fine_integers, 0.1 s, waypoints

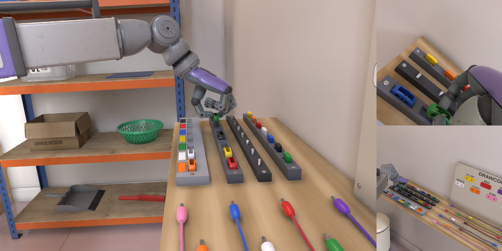R 648 432 27, 0 0 -100, 97 23 0, 0, tips 18 37 103, 19 61 104, 6 32 75, -8 29 68, -17 30 60. Base. Camera 740 -242 212, -22 94 -28, 98 21 -5
64766,43241,2740,-19507,-24613,-6,0,1750,3737,10257,1887,6111,10367,640,3239,7519,-815,2909,6827,-1721,3045,6012,0,0,0

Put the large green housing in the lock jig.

63276,35856,4000,-19560,-24593,88,0,1792,4056,10195,1918,5886,10306,636,3258,7477,-815,2909,6527,-1680,3050,6059,-78,-10,0
